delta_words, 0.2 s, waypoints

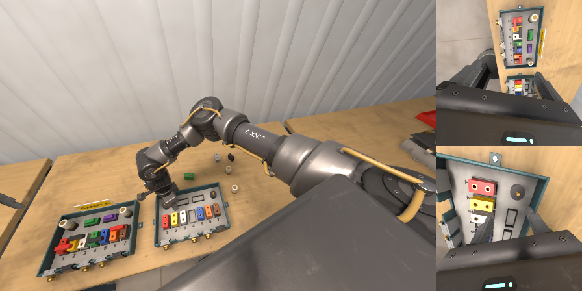R -207 681 265, 0 100 0, -60 0 80, 68. L -506 384 79, 0 100 0, 7 0 100, 110. Base. Head -28 49. Camera 757, 0 75 66, 100 0 0

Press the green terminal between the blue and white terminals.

R right 10 away 31 ccw 10 L right 0 B500500500
